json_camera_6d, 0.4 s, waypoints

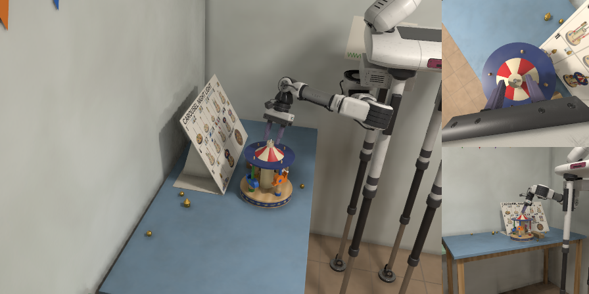R 205 -31 1726, -28 95 17, -81 -32 49, 42. Base. Camera 1912, 3 -86 -51
{"arm": {"position": [0.205, -0.031, 1.726], "rotation": [-0.521, -0.002, -0.854, -0.807, -0.324, 0.494], "gripper": 0.042}, "base": [0.000, 0.000, 0.000]}

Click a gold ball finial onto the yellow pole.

{"arm": {"position": [0.219, -0.079, 1.731], "rotation": [-0.570, -0.016, -0.821, -0.766, -0.350, 0.539], "gripper": 0.042}, "base": [0.000, 0.000, 0.000]}
